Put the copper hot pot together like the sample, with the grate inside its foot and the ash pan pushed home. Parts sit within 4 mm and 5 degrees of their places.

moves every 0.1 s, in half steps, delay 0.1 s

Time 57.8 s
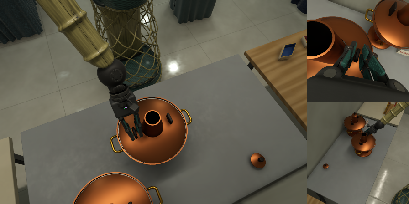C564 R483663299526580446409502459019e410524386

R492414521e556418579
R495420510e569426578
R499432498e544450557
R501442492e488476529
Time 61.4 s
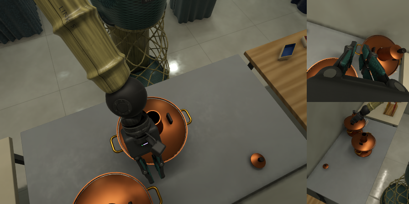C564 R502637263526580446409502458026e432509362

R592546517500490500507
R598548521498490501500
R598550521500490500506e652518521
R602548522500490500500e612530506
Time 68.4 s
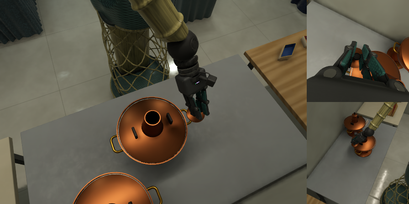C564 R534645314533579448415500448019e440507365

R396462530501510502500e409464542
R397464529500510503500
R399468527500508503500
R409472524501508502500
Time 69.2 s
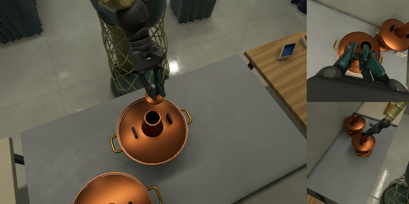C564 R501634323528579445410501456019e410498380

hold
hold
hold
hold
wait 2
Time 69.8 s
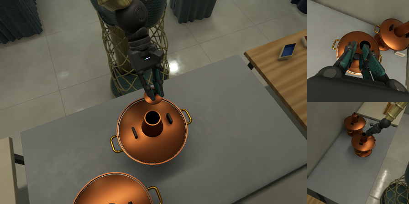C564 R501634323528579445410500456019e410498381

R501500502
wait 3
R500500476
R501502449
R500504436501500502500e512510484
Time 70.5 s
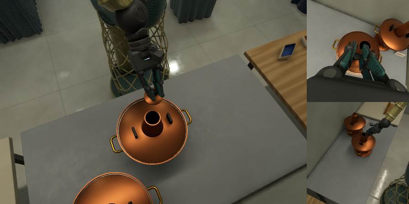C564 R501635317528579445410501456019e411498379

R498504440e512510484
R499506453498502501500
R499508466
R501516480
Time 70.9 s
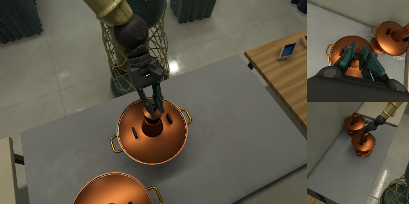C564 R500636307526579445410500456019e414500375

R500524494
R500524500
R498518501
R500510503
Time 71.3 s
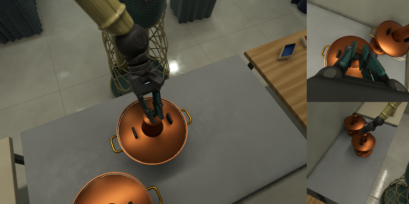C564 R500641305526579445410499457019e413504370

R501504502
hold
hold
R501498502500500500517
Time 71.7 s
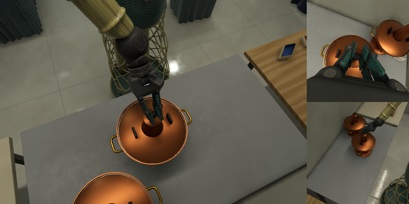C564 R500642305526579445410499456019e413505369

hold
hold
hold
R498498501500500500505
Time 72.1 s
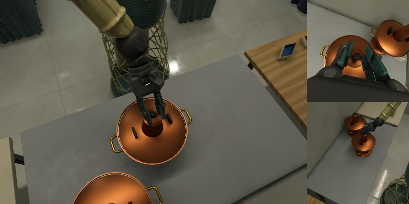C564 R500642306526579445410499456036e413505369

R497482505
R495464512500500500509
R490454525
R483450536500500500509
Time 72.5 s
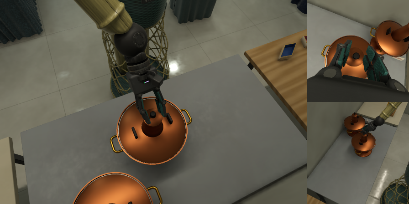C564 R499637307526579445410500456050e412500377

R475450554e474462573
R467456569500500500508
R464464571
R469472565501500502503
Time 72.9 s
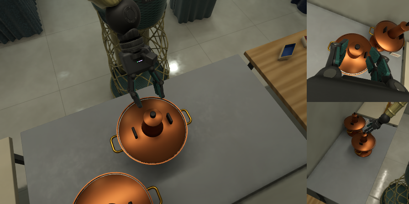C564 R494627320527579445410500456067e405492393

R478480548e477482552
R486486533e462502520
R492494515500500500500e467508502
Re489504499
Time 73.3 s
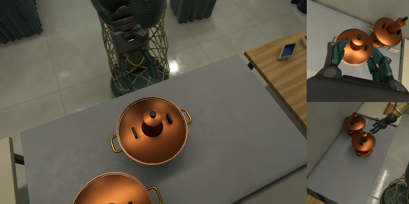C564 R489622329527579445410500456070e398491400

hold
hold
hold
hold
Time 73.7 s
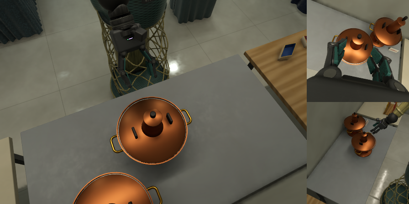C564 R489622329527579445410500456070e398491400

R497500500
hold
R500500500
hold
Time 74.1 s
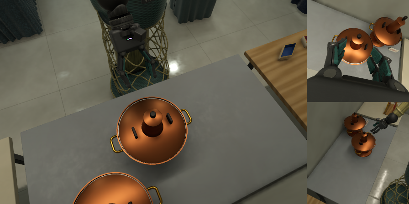C564 R489623329527579445410500456070e398491400

hold
hold
R495514494500502500460
R485532486499502498460
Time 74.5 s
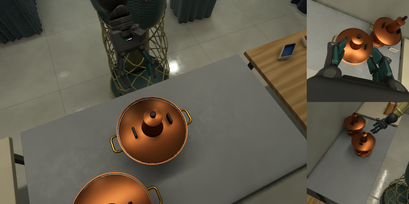C564 R489623329527579445410500456070e398492398

R475552474497502500460e459546426
R467564465497502500500
R466574461497502497500
R469576461497504497500
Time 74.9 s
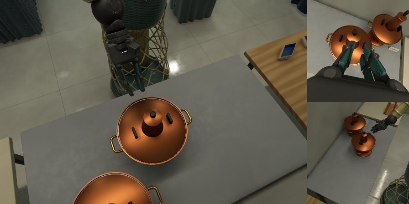C564 R482635323526578443409499458026e388504381

R472578458
R479578455497504500500
R496568456
R510554460
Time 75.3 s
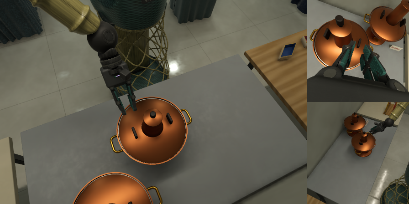C564 R477652313525577442408500460026e384520363

R516536470499500498500
R513520481
R508508491e500516484
R505504496
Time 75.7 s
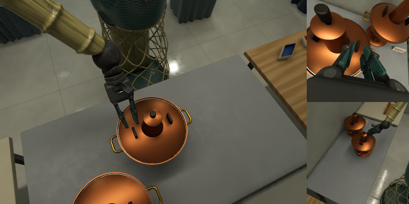C564 R479660307525577441408500461026e385526356

hold
hold
hold
hold
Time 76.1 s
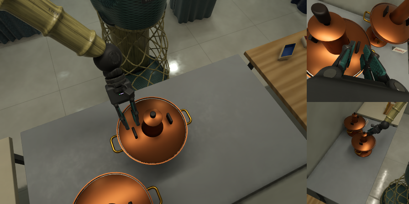C564 R480660307525577441408500461026e385526356

R500500500
hold
hold
hold
R501498502
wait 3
R506508492
R510518484500500500497
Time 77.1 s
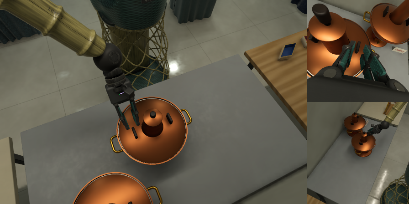C564 R480660307525577441408500461026e386527355

R513524478
R513524478500500500497
R510520481
R508516485
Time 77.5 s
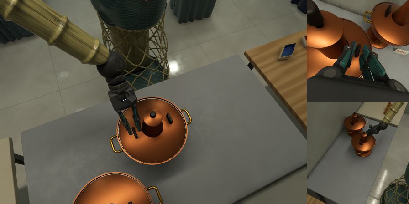C564 R482665302525577441408500461021e389531350

hold
R502502499
hold
R501500502498500501494
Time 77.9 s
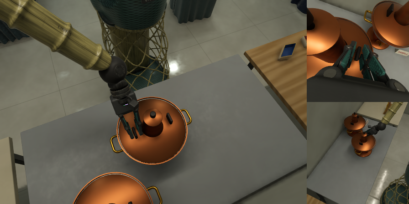C564 R483667301525577441408500461021e390532349

hold
hold
hold
R498498501500500500497
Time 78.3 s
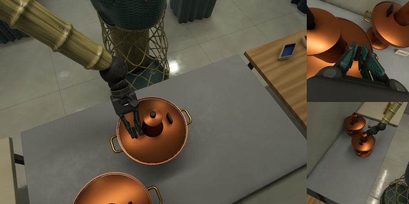C564 R483667301525577441408499461015e390532349

hold
R501500502500500500488
hold
hold
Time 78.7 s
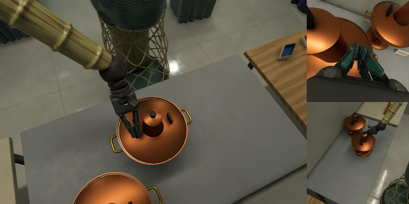C564 R483667301525577441408499461010e390532349

hold
hold
hold
R500500503
hold
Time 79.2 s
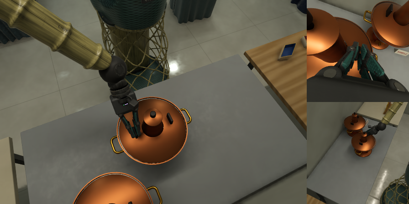C564 R483667301525577441408500461010e390532349

R500498503
R500498503
R500498503
hold
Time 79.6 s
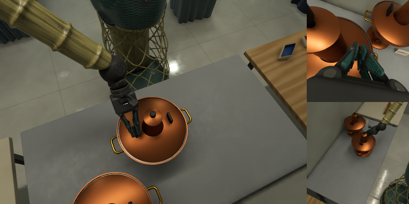C564 R482667301525577441408499461010e390532349

hold
R501498502500500500510
hold
hold
hold
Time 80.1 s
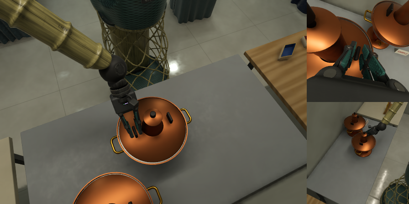C564 R482667301525577441408500461020e390532349

R500500500
hold
R500498503
R495486515
R488470529503500500500
R480448544504498502500
R477432555505498503508
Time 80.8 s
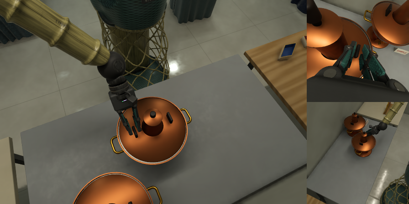C564 R481662305525577442408500461020e387525356

R474422555507500505500e490414594
R474416549508500503533e497408609
R477418544507500502500
R479426540505502503530
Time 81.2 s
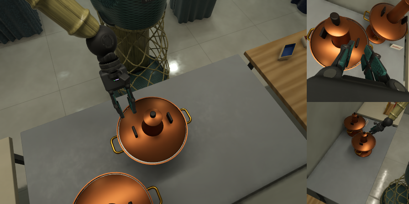C564 R475645316524580446409501460051e385507378

R484444530
R492462521503500503500
R495482510
hold
